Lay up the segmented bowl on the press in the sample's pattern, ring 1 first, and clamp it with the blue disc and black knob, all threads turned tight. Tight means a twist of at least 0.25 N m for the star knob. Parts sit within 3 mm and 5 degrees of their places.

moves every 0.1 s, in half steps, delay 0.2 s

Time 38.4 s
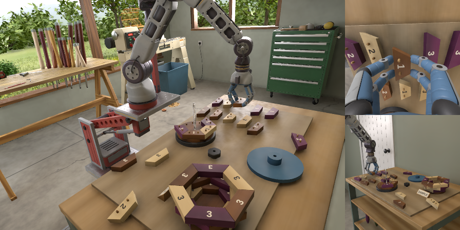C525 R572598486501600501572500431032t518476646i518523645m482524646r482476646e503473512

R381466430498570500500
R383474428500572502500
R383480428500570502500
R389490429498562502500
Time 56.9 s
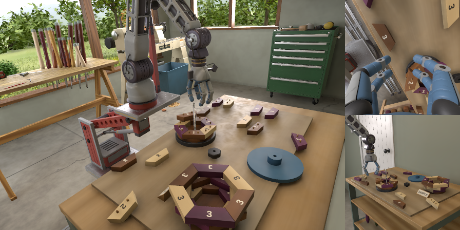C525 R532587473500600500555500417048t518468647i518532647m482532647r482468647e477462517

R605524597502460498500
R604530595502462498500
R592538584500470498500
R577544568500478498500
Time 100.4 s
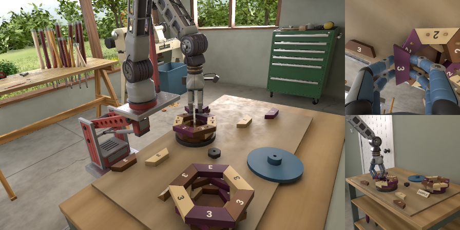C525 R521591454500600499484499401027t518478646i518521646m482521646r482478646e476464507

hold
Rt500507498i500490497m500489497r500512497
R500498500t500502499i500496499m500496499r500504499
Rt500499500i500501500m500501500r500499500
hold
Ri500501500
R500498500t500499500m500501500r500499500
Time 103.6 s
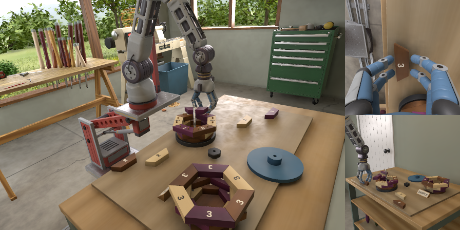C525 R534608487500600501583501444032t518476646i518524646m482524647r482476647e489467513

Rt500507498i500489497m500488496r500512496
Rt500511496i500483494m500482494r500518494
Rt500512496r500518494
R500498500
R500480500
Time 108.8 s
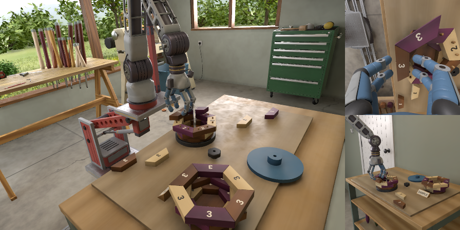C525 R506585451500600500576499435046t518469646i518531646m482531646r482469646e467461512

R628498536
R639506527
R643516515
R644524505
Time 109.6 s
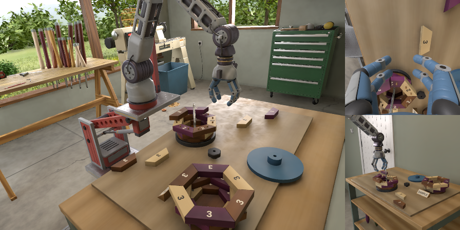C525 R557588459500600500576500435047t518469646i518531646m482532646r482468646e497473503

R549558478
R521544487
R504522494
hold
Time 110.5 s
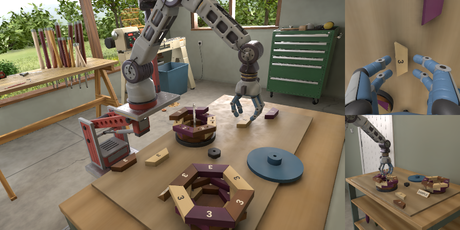C525 R573601454500600500576500435047t518469646i518531646m482532646r482468646e510483496

R498540502t500509500i500491500m500490500r500510500
R500534502t500504500i500496500m500495500r500505500
R500520500t500503500i500496500m500496500r500505500
Rm500497499r500503499
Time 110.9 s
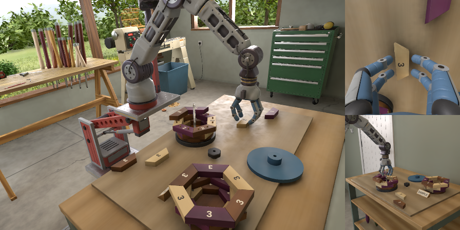C525 R573607455500600500576500435033t518476646i518525646m482524646r482475646e512486495

Rt500506498i500490497m500490497r500510497
Rt500511497i500484495m500483495r500516495
Ri500484494m500483494r500517494
R500498500t500510497i500485495r500517494
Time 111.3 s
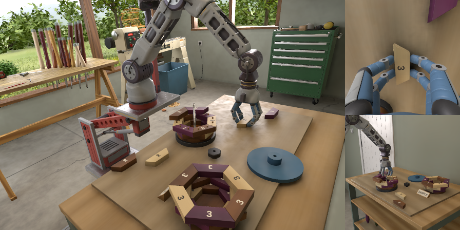C525 R573609455500600500576500435028t518477646i518522646m482522646r482478646e513486494

R496484500
R490468498500506500500
R476458493500530500500
R465456488500558500500
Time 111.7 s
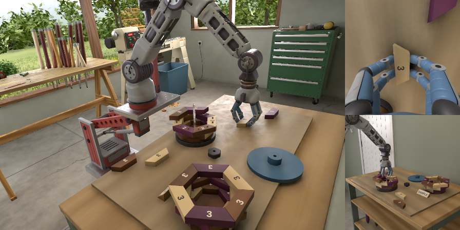C525 R572607455500600500576500435027t518478646i518521645m482521646r482478646e511484495

R455456486500578500500
R455460486500590500500
R455464486500594502500
R457468486500596502500
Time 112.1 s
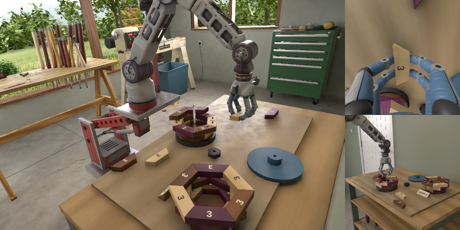C525 R565598452500600500541500409027t518478646i518521645m482521646r482478646e503478497

R459470486498596502500
R459470488498596502500
R457470488500594502500
R455470484500594500500
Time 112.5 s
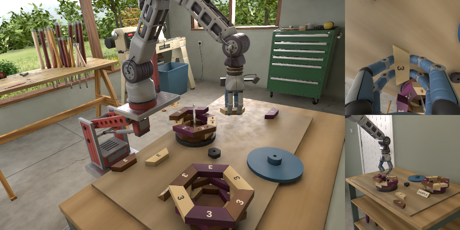C525 R556591449500600500474500403027t518478646i518521645m482521646r482478646e496474498

R453474484498588500500
R449478486498580502500
R451484486500566502500
R455494486500550500500
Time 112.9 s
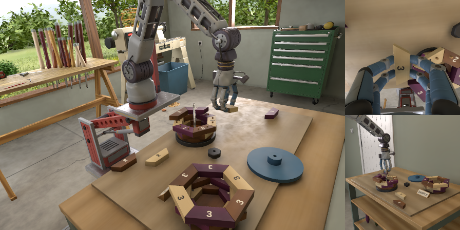C525 R546586447500600500421500439027t518478646i518521645m482521646r482478646e488470500

R465506488500528500500
R478516493
R490514496
hold
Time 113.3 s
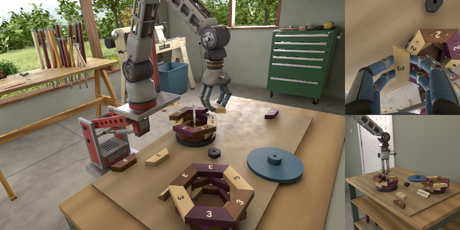C525 R537585444500600500406500465027t518478646i518521645m482521646r482478646e485469500

hold
hold
hold
R494508498
R488516497500502498500
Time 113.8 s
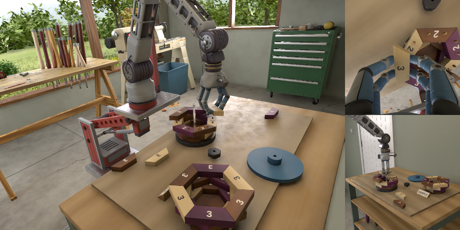C525 R536586444500600500406500465027t518478646i518521645m482521646r482478646e485469499

R488520497
R494516500
R500514498
R500512500
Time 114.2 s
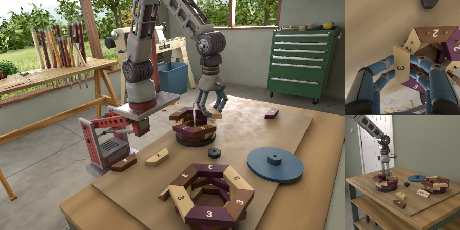C525 R535590443500600500406500466027t518478646i518521645m482521646r482478646e485469498

R500508500
hold
hold
Rt500505498i500493498m500492497r500509497
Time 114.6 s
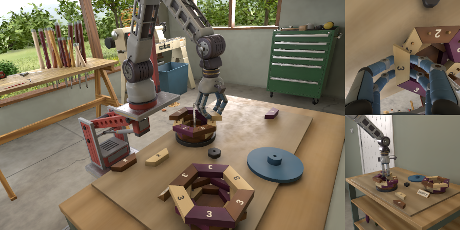C525 R535591443501600500406501466027t518478646i518521645m482521646r482478646e485470498

R500500500t500499500i500499500m500499500r500501500
Ri500501500m500501500r500499500
hold
Rt500499500i500501500r500499500
R500498500i500501500m500501500r500499500
R500486500t500495500i500505500m500505500r500495500
R502474494t500493500i500508500m500509500r500493500
R507466472
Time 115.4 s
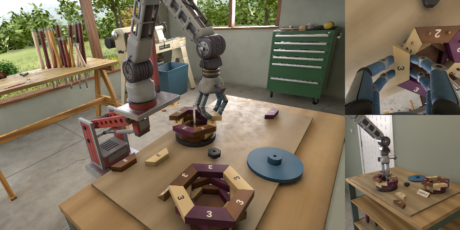C525 R535591443500600500406500466032t518475646i518524646m482524646r482476646e485470498

R509468446500504500500t500497501i500505501
R490478413500518500500r500498501
R467490390500538500500t500499501
R438504381500556502500r500499500
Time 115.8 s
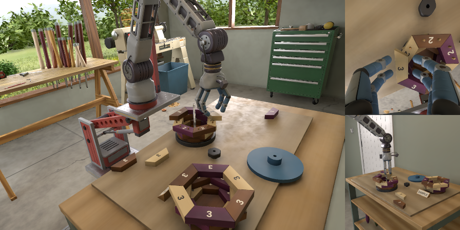C525 R536584436501600500405501468047t518469646i518531646m482532646r482469646e485471494

R415514388500568502500m500500501
R397524403500576502500
R386530418498580500500
R375536438498578502500
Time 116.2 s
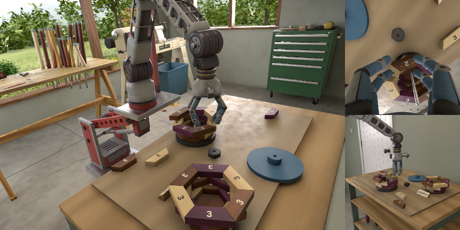C525 R521586412500600501400500509048t518468647i518532647m482532647r482468646e481476481

R370540458498570502500
R383544480498556502500
R400544497498540502500
R436540507500522502500
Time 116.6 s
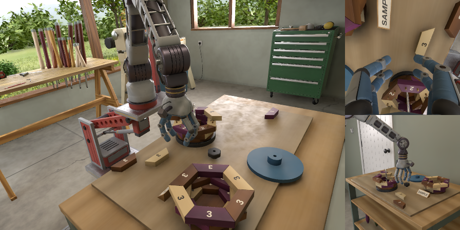C525 R495593401500600500419500559048t518468647i518532647m482532647r482468646e471478474

R466532506500508500500
R490518506
hold
hold
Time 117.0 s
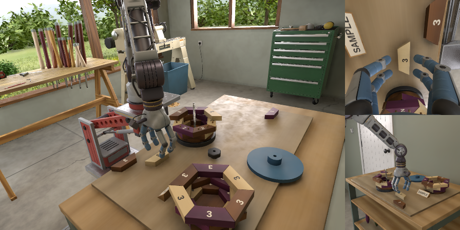C525 R483601402500600500428500570048t518468647i518532647m482532647r482468646e467479472

R500500498
hold
hold
hold
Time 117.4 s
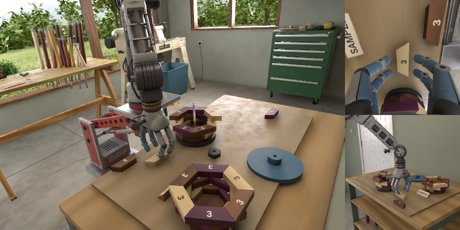C525 R483601402500600500428500569048t518468647i518532647m482532647r482468646e467479472

R500516500t500504500i500496500m500496500r500503500
R498532500t500506500i500493500m500492500r500507500
R498540500t500506500m500494500r500510500
R498532502500502500500t500506500i500495500m500494500r500505500
R500520500t500505500i500495500m500495500r500505500
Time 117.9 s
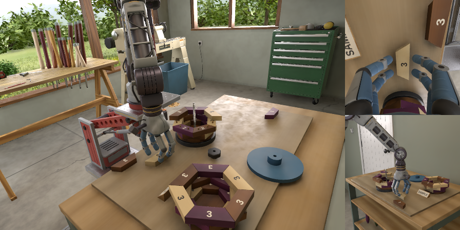C525 R483606402500600500428500569037t518473647i518527647m482526647r482474646e468481470

Rt500504499i500494499m500494499r500504499
Rt500508497i500488496m500487496r500512497
Rt500512496i500483495m500483494r500517495
Rt500510497i500486496m500485495r500515496
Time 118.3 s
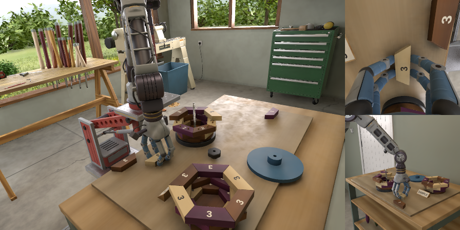C525 R483609402500600500429500570028t518478646i518522646m482522647r482478646e468482468

R500498500i500488496m500487496r500513496
R502486502t500508497i500489496m500488496r500511496
R504470506500496500500t500507498i500490497m500489497r500510497
R511452523500476500500t500506498i500491497m500490497r500509497
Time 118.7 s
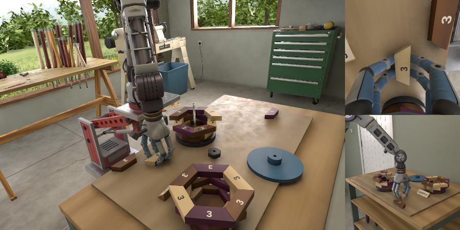C525 R483608402500600500429500570027t518479646i518522646m482522646r482478646e468481469

R520444541500454500500
R527440553500434500500i500491498
R529444555502422500500
R527448557502416498500r500510497
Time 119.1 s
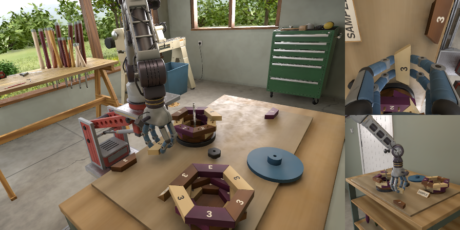C525 R487597409500600500412500547028t518478646i518522646m482522646r482478646e468475479

R527452557502416498500
R529456555500424498500
R529464553500436500500
R528478549500454500500
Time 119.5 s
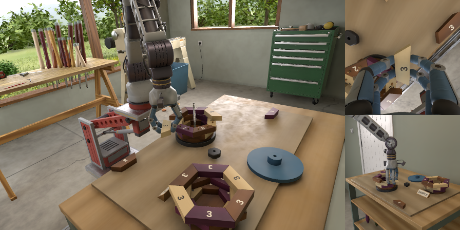C525 R493587421500600500400500490028t518478646i518522646m482522646r482478646e468468491

R526492541502470500500
R521506527502484500500
R513514513
R506512504
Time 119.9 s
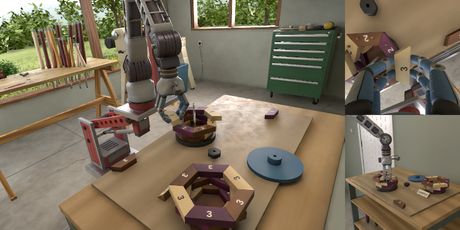C525 R498585429500600500406500466028t518478646i518522646m482522646r482478646e468465498

R502506502
hold
hold
hold
R508508500
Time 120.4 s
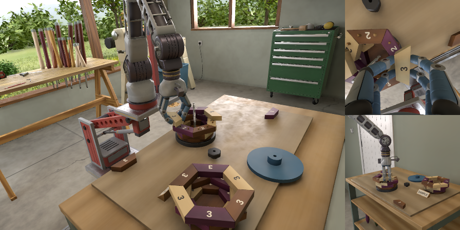C525 R499586430500600500406500465028t518478646i518522646m482522646r482478646e469466497

R514516503
R512518503500498500500
R504514502
R500514500
R500514500
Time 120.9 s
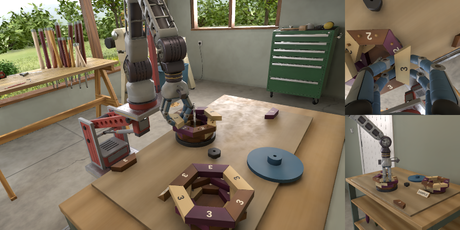C525 R501589430500600500406500465028t518478646i518522646m482522646r482478646e471467495

hold
hold
R500502500
hold
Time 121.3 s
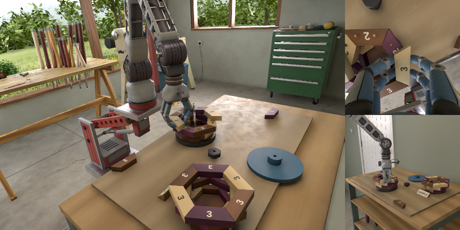C525 R501591430500600500406500465029t518478646i518523646m482522646r482478646e471467495

Rt500504499i500493498m500493498r500507498
Rt500501499i500498499m500498499r500502499
R500500500t500499500i500501500m500501500r500499500
hold
Rt500499500i500501500m500501500r500499500
Rt500499500i500501500m500501500
R500498500t500497500i500503500m500503500r500497500
R500486500t500494500i500506500m500506500r500494500
R496474498498502500500t500493500i500507500m500508500r500493500
R479464485498510500500m500506500r500494500
R455464472500522500500
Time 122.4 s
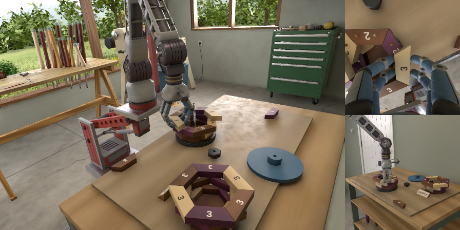C525 R501590430500600500406500465040t518472646i518528647m482528647r482473646e470466496

R428478451500542500500t500499500
R409494436500562500500
R398512423500578500500
R394524423500586500500
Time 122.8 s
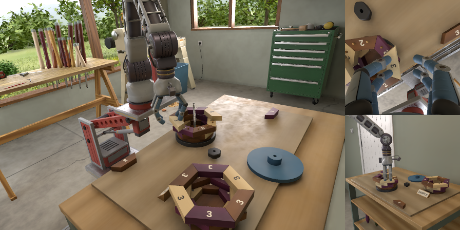C525 R490584423500600500401500486047t518469646i518531647m482532647r482468646e465466494

R396538423500588500500
R399544425500582502500
R413552436500566502500
R430554451498546502500
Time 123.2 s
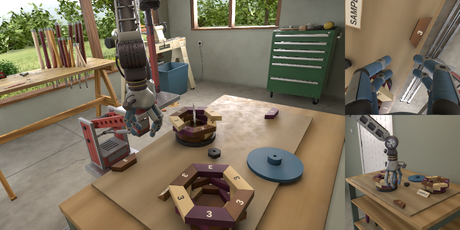C525 R468589407501600500411501545047t518468646i518532647m482532647r482468646e458472481

R459548470498524502500
R483538485
R496522496
R500508500500500500500
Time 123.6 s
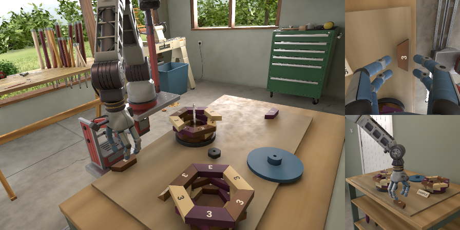C525 R456599398500600500427500569047t518468646i518532647m482532647r482468646e454478471

hold
hold
hold
R500516500t500503500i500497500m500496500r500503500
R498532502t500507500i500493500m500493500r500507500
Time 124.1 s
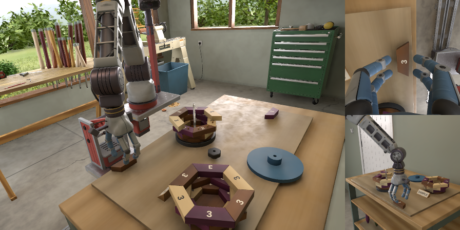C525 R456601398500600500428500569047t518468646i518532647m482532647r482468646e454479470

R498540502t500510500i500490500m500490500r500510500
R500532502t500505500i500495500m500495500r500504500
R500520500t500504500i500496500m500495500r500504500
Rt500503499i500495499m500495499r500504499
